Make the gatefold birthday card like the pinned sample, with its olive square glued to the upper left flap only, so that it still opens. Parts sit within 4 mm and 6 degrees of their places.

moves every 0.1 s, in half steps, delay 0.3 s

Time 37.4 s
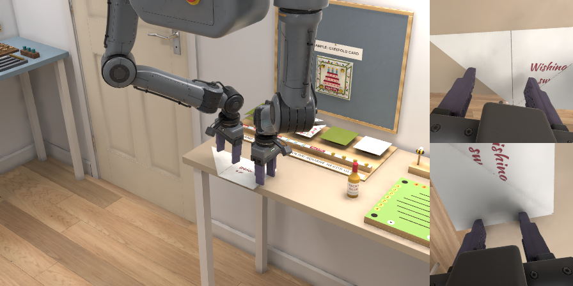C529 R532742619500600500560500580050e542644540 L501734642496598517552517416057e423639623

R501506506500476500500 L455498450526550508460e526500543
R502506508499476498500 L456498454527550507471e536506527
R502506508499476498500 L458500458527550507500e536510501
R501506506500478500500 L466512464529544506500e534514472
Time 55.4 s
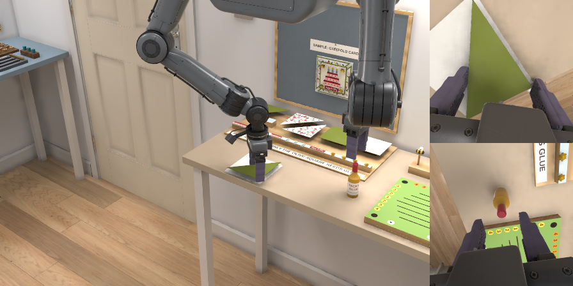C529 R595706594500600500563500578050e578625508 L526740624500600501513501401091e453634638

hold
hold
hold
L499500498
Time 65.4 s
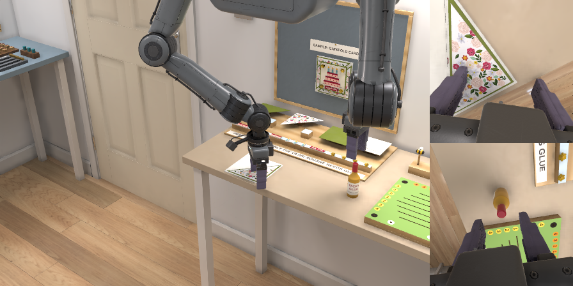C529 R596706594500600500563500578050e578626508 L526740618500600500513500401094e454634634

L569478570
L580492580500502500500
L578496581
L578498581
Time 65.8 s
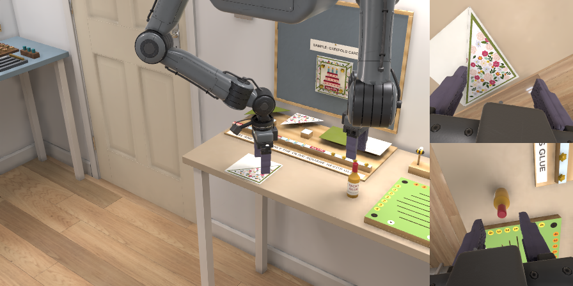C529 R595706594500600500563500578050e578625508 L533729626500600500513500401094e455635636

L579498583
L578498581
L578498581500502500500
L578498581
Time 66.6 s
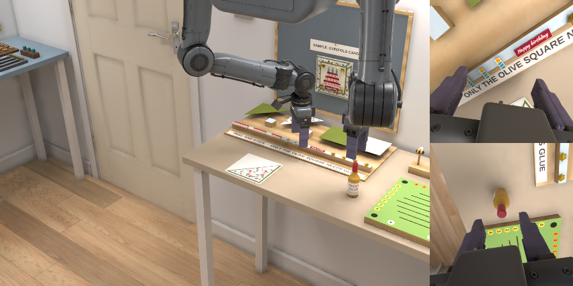C529 R596706594500600500563500578050e578625508 L566728660500600500511500401094e484643636

L531498532
R499500498 L514500515
hold
hold
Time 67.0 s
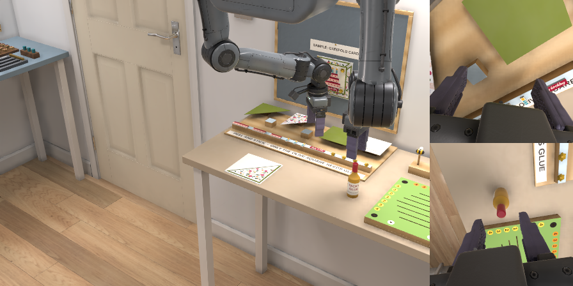C529 R596706594500600500563500578050e578625508 L581727676500600500511500401094e503643644

hold
hold
L498514501500502500500
L498530501
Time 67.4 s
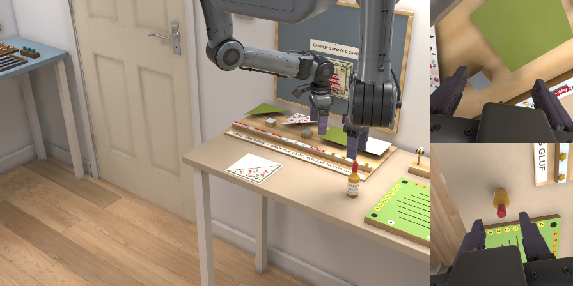C529 R596706594500600500563500578050e578625508 L582727677500600500511500401094e503643645

L501538502
L500540500
L496532498
L492520491
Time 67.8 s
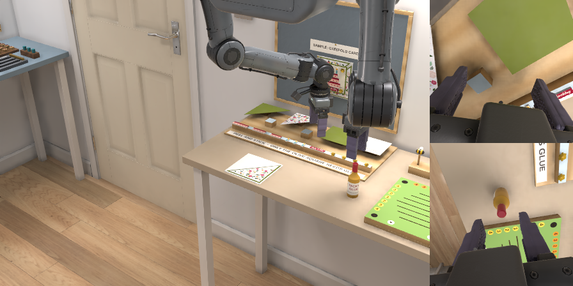C529 R595706594500600500563500578050e578625508 L582731677500600500510500401094e505643646

L487510482
L482504478
L477504474
L481502476
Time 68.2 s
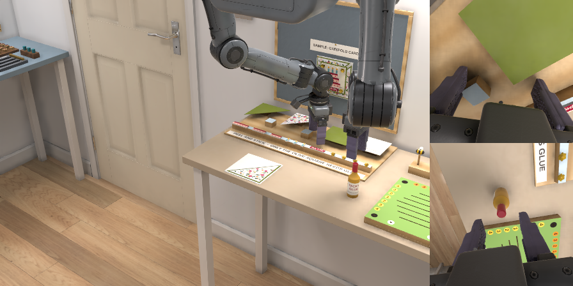C529 R596706594500600500563500578050e578625508 L581737676500600500510500401094e505643646

L491492489
L498478501
L498456508
L491444515
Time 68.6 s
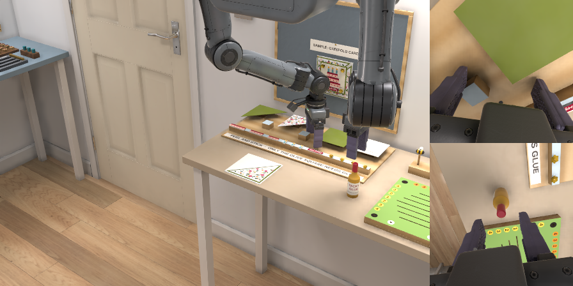C529 R596706594500600500563500578050e578626508 L578737672500600500510500400094e501643644

L470458539
L449478566
L436490584
L433496586
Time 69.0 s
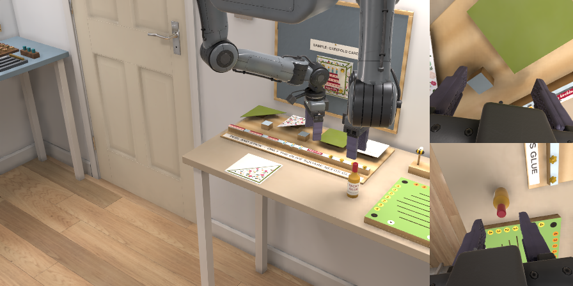C529 R596706594500600500563500578050e578625508 L577728675500600500510500400094e496644642

L435498585
L436498586
L436498586
L434498587
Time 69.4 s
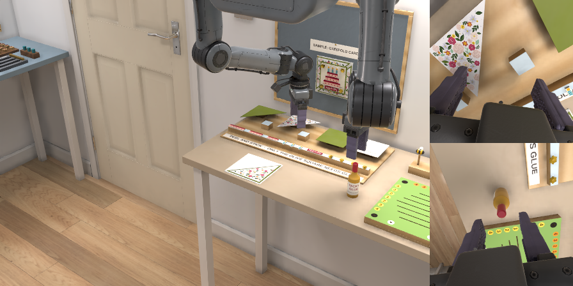C529 R596706594500600500563500578050e578625508 L563726692500600500510500401094e492644644

L434498587
L435498585
L438496583
L443496575
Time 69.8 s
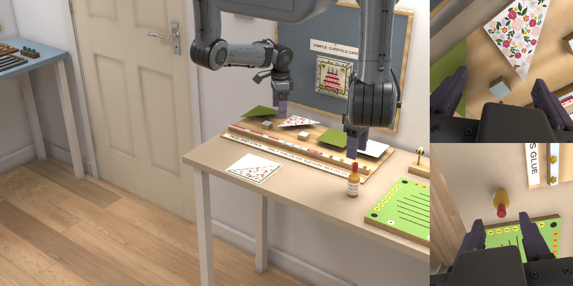C529 R596706594500600500563500578050e578625508 L548725712500600500510500401094e491643649

L457498557
L474500535
L488500515
hold
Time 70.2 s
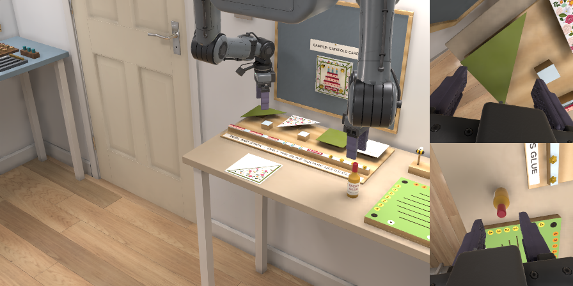C529 R596706594500600500563500578050e578625508 L536725727500600500510500400094e491642656

hold
hold
L500500500
L499508498
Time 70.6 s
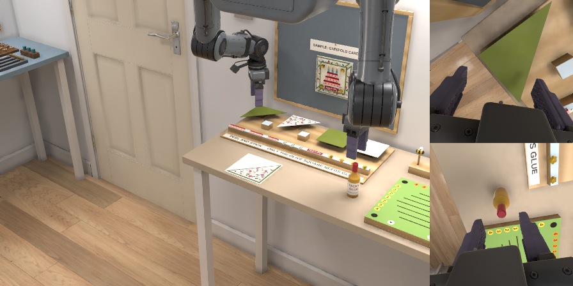C529 R596706594500600500563500578050e578625508 L533725732500600500510500400094e491641659

L498522497500498500500
L497534495
L496540493502498499500
L500536496502498499500
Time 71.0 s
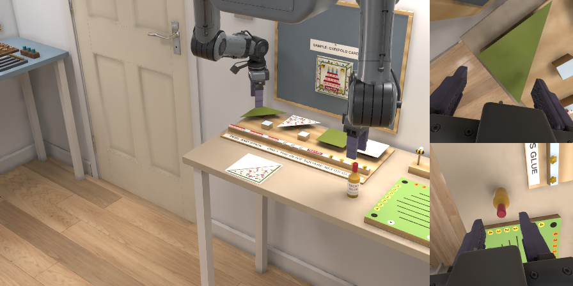C529 R596706594500600500563500578050e578625508 L532727731500600500511500401094e491641660

L504528500500498500500
L512514504
L516504504
L514502501
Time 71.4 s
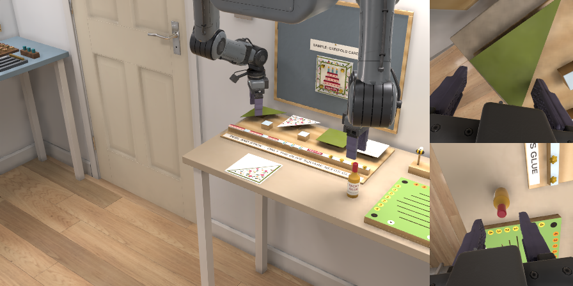C529 R595706594500600500563500578050e578625508 L532734730500600500512500401094e490640661

L507500500
hold
L501500502500500500496
L500500500
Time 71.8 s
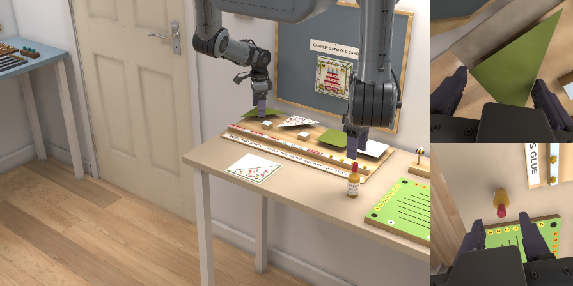C529 R596706594500600500563500578050e578625508 L535735731500600500512500401094e493640664

hold
hold
hold
hold
hold
